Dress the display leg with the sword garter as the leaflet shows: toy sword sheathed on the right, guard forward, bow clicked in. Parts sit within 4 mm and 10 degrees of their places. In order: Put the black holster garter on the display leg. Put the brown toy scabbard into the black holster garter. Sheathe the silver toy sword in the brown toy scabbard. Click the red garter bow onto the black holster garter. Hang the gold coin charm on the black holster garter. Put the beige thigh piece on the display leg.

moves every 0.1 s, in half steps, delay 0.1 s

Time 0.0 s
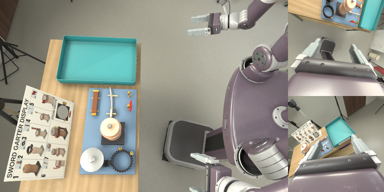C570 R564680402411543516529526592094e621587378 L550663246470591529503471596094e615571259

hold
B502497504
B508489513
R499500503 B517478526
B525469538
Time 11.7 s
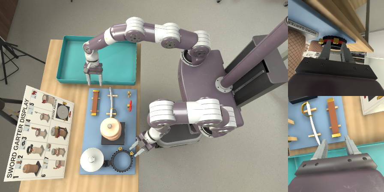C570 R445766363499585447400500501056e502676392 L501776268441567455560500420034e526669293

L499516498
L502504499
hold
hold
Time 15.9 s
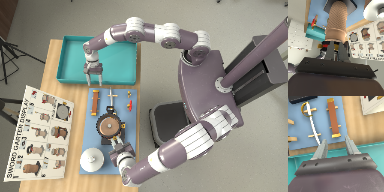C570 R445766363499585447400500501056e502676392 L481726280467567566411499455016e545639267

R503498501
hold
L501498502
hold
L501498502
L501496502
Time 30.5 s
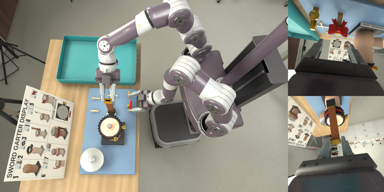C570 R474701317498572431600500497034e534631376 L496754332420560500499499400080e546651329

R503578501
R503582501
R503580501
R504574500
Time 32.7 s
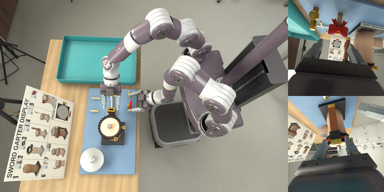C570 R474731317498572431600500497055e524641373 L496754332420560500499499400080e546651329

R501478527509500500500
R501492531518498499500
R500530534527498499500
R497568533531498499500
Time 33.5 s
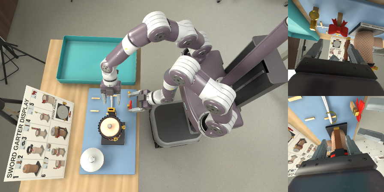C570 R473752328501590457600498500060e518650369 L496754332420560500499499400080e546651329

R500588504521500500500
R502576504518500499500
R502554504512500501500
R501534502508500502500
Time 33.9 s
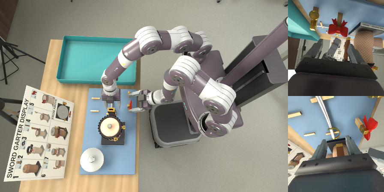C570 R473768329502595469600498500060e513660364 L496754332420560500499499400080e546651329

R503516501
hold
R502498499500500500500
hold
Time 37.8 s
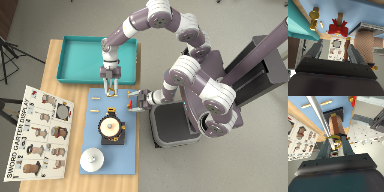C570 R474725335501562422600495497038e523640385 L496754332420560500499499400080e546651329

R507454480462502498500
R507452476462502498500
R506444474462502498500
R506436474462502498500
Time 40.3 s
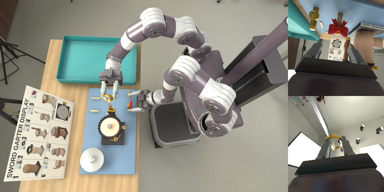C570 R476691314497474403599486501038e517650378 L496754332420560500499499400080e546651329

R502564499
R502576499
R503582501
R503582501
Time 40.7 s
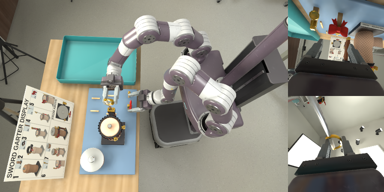C570 R476707314497474404599486501038e510662377 L496754332420560500499499400080e546651329

R503572501
R502560499
R502544499
R504528498
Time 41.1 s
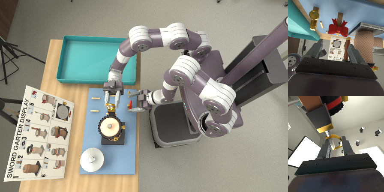C570 R475720314497474404599486501038e506674376 L496754332420560500499499400080e546651329

R504514498502502499500
hold
R503498501
hold
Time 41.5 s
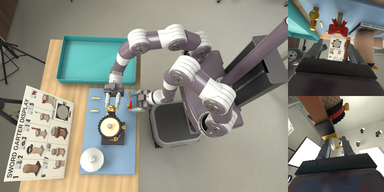C570 R476722314496475403599486500038e506675376 L496754332420560500499499400080e546651329

R502498499500500500513
hold
hold
hold
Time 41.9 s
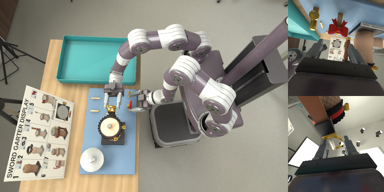C570 R476722314496475403599486500051e506675376 L496754332420560500499499400080e546651329

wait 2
R502498512 L500512500
R501498527 L500528500501500502500
R501498531 L499542498
R502498529 L499550498
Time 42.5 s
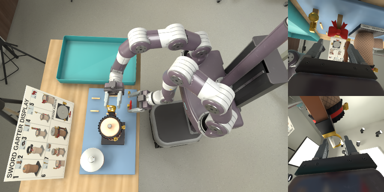C570 R476722318496475403599485500051e506674379 L495760332419559500499499400080e543657331

R502498517 L500542500500502500500
L502528499
L502514499
hold
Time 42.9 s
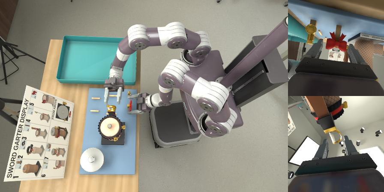C570 R476722321496475403599485500051e505674381 L495767332419559501498499400080e540664332

hold
L502498499
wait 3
L501498497
hold
hold
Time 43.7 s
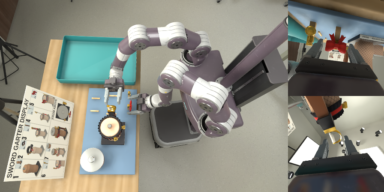C570 R476722320496475403599486500051e505674381 L494767331419559501498499400080e540664332

hold
L502498499500500500460
L502498499500500500460
L502498499500500500460
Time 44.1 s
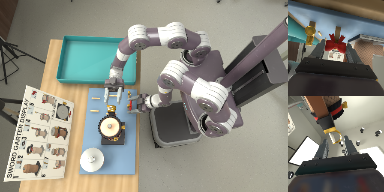C570 R476722321496475403599486500051e505674381 L494767332420559501498499400051e540664332

L502500499500500500490
L502498499501500502490
L502498499501500502490
L502498499500500500490
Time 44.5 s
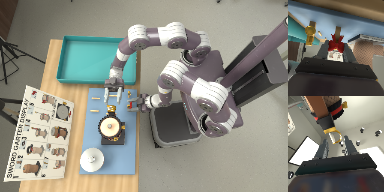C570 R476722320496475403599486500051e505674381 L494767331419559501498500400041e540664332

L502498499500500500490
L502498499500500500490
L502498499500500500490
L502498499500500500490
L502498499500500500490
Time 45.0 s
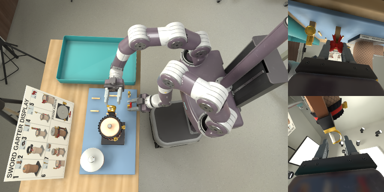C570 R476722320496475403599486500051e505674381 L494767331420559501498499400037e540664332

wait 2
R499498503504502500484 L502484499
R496496509511506499500 L504468498
R490492515518512499500 L504458500
R484490520524514498500 L504452498
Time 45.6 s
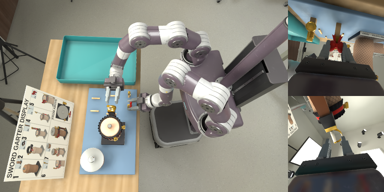C570 R473721323490484402599485492035e507670383 L495760331420559501498500400037e542658331

R481490524529516496500 L505440484
R481490524531518495500 L507432467
R480490522533518494500 L509424450
R479492520534518495500 L510422438499500498500
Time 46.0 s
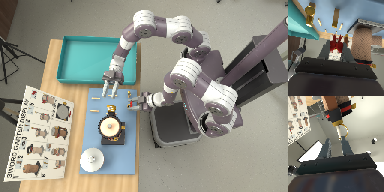C570 R469720328477508403596485476035e513656387 L496745324420560502497500400037e548644321

R478492523532520496500 L509424432
R479492525532520496500 L506426426
R479490525531518495500 L503432421501500497500
R479490525533518494500 L498444417500500496500
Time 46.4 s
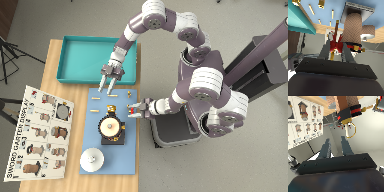C570 R465719333466528410592488462035e521644388 L497732310421561503497500400037e559630305

R480492527534518495500 L488466418500500496500
R480492527532518496500 L478486425
R481494524529518496500 L476502451499498498500
R485492522527516495500 L480512479
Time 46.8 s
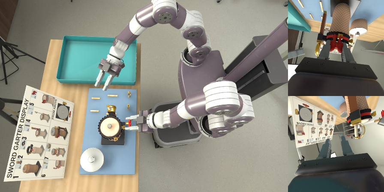C570 R460718339456549425585496448035e529636386 L493728295422563503497501400038e562627295

R491492516520512496500 L491510496498500501490
R495494512512508498500 L500502500498500501490
R498496505507504501500 L503496501500500500490
L501498502500500500490
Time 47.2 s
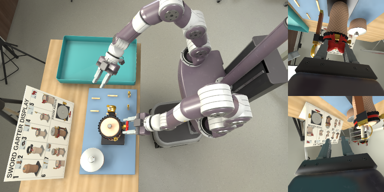C570 R458717342453558433582500442035e532633385 L491730295422563502497500400051e560628294

L500500500500500500490
L502498499500500500490
R503498501 L502498499500500500490
L503498501500500500490
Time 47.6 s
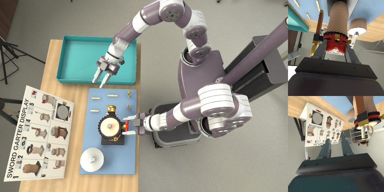C570 R458717341453558433582500442035e532633385 L491730295423563502497500400057e560628294

L503498501500500500490
L503498501500500500490
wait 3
L500500500
L500502500500500496500
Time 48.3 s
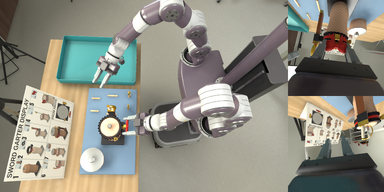C570 R458717342453558433582500442035e533633385 L491730295423563502497500400059e560628294

L500504500
L500506500500500496500
L502510499
L502514499499502498500
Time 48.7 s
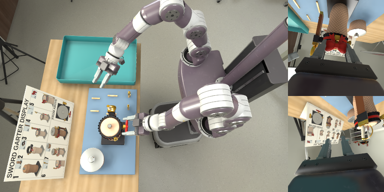C570 R458717342453558433582500442035e533633385 L491732295425566502497500400059e559629294

L502516499
L503516501
L503510501
hold
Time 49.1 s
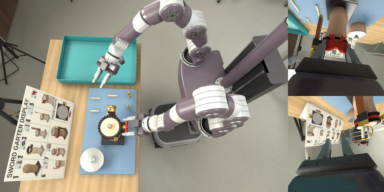C570 R458717342453558433582500442035e533633385 L491735295425566503496499400059e556631294

hold
L500504500
L498508501
L497512499501500502500
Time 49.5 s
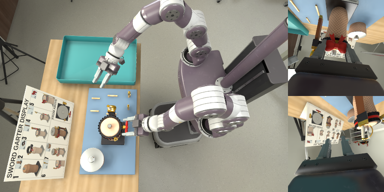C570 R459717342453558433582500442035e532633385 L491735295424565503496499400059e555631294

L496516500
L493518499
L493522499501500497500
hold
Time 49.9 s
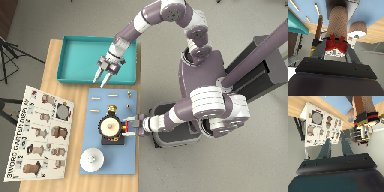C570 R459716342453558433582501442035e532633385 L491735295422563503496500400059e554633294

L493520499
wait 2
L495512498501500493500
L497504499
L500498500501498493500
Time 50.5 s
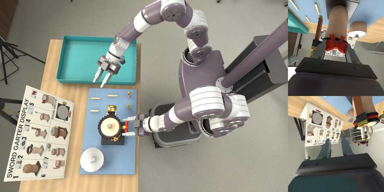C570 R459717342453558433582500442035e532633385 L490735295423564503496500400059e555632294

L504492500500498496500
L504492500
hold
hold
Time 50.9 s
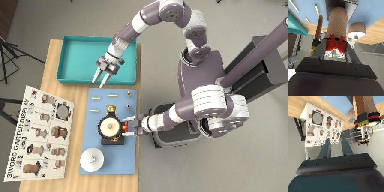C570 R458717342453558433582500442035e533633385 L491734295425566502497499400059e556631294

hold
hold
L502502499
L502504499
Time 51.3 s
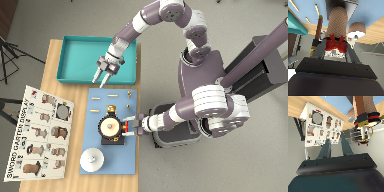C570 R458717342453558433582500442035e533633385 L491735294425566502497499400059e556631294

L502504499
hold
hold
hold
L502500499499500498521
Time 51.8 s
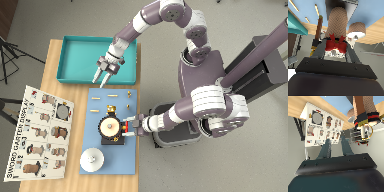C570 R458717342453558433582500442035e532633385 L491735294424565502497499400059e555631294

hold
hold
hold
hold
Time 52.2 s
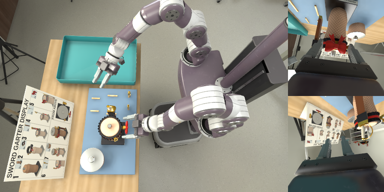C570 R458717342453558433582500442035e533633385 L491735294425566502497499400080e555631294

hold
L513486502
L525472505
L537462523
L542460545501500502460
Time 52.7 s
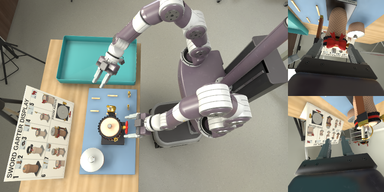C570 R458717341453558433582500442035e533633385 L495730296425566501497499400080e562627296

L535474574501500502460
Re500498500 L524494596501500502461e527502547
L506514604e496516556
L494528603501500502500e467526565
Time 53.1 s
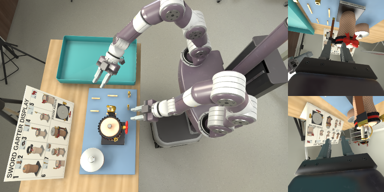C570 R458717342453558433582500442035e532633385 L500729317424565501498499400032e568627306

L485542599502500504500e451538574
L479550593501502506500e449550578
Re503500501 L482554589501502506500e457560580
L486556589501500506500
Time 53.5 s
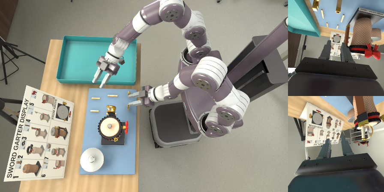C570 R458717342453558433582500442035e533633385 L496739334422562501498499400032e558637322

L491552584
L492544574500502504500
L494532556
L496522534
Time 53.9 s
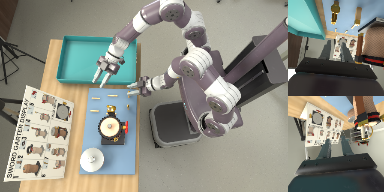C570 R458717342453558433582500442035e533633385 L494748350420560500499498400032e554647336

L500512516503500501500
hold
hold
hold
L499512498
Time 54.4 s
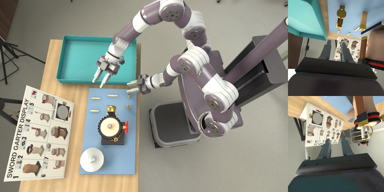C570 R458717342453558433582500442035e533633385 L494750352420560501499500400032e554649338

L499528498
L499544498500502500500
L499552498
L501546497
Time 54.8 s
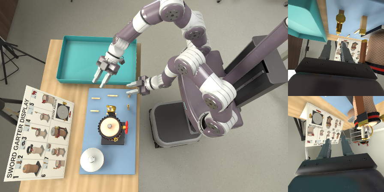C570 R458717342453558433582500442035e533633385 L493759352420560501498499400032e550657341

L502530499
L502514499
hold
hold
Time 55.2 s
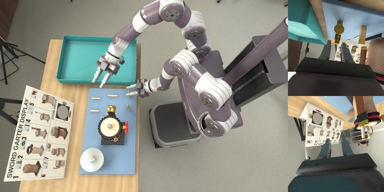C570 R458717342453558433582500442035e533633385 L492763352420560501498499400032e548661342

hold
L502498499500500500468
hold
hold
hold
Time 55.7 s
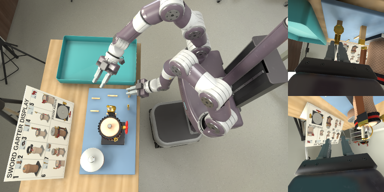C570 R458717342453558433582500442035e533633385 L492763352420560501498499400013e548661342

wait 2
L502482499
L502466499
L504456498
L503448496500502500500
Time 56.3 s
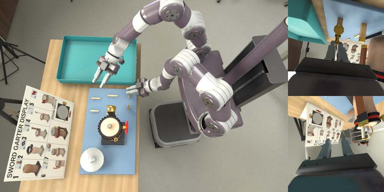C570 R458717342453558433582500442035e533633385 L493757352420560502498500400013e550656340

L505434484498512501500
L507424467498522501500
L508426443500528500500
L514436424499530498500
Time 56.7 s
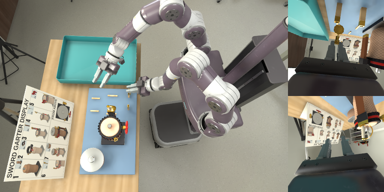C570 R458717342453558433582500442035e533633385 L493744347420560511486499401013e555642326

L515444415499532498500
L517450409499532498500
L518456406499530498500
L515458406500528500500
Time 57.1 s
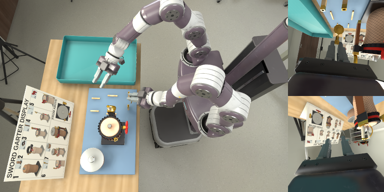C570 R458717342453558433582500442035e533633385 L497732327427561531460499408013e561631304

L514460404500530500500
L514462404499530498500
L512464400499530498500
L508466400497532499500
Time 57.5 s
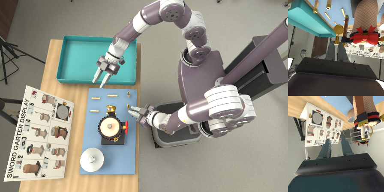C570 R458717342453558433582500442035e533633385 L499724309435561545443500418013e566626288

L499472401497532499500
L487480405499534498500
L464494415499536498500
L443510431499536498500
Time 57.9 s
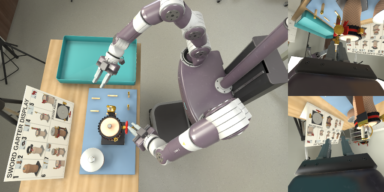C570 R458717341453558433582500442035e533633385 L496719287451562561422500438013e561629274

L431522455499532498500
L429526477499526498500
L447524499500516500500
L472520511499508503500
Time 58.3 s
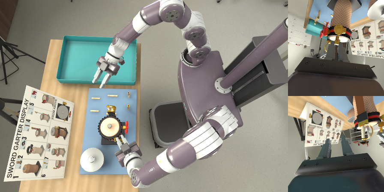C570 R458717341453558434582500442035e533633385 L482724280465563570411501454013e546641266

L490510510
L498504505500500500500
hold
hold
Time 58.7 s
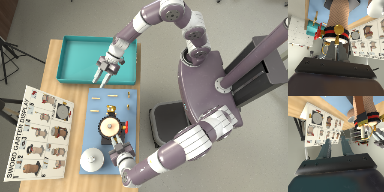C570 R458717341453558433582500442035e533633385 L481726282466563570411501455013e545643266

hold
hold
hold
L502496504
hold
